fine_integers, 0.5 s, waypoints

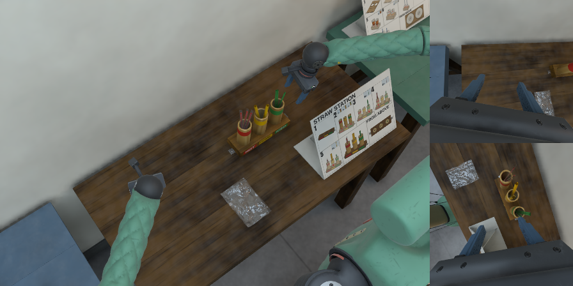R 698 -243 356, 10 21 -97, 98 -16 7, 70. L 730 383 343, 52 -17 -84, -31 -95 0, 70. Base. Camera 27 617 1876, 39 -29 -87, -60 -80 0
69816,-24325,35590,-23060,-19690,-3236,7046,72980,38284,34314,28923,-4570,8564,6988,0,0,0

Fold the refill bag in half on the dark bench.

75189,-34349,42381,-25267,-13496,-6611,7046,73006,38176,34461,28927,-4570,8573,6988,1,-1,-2
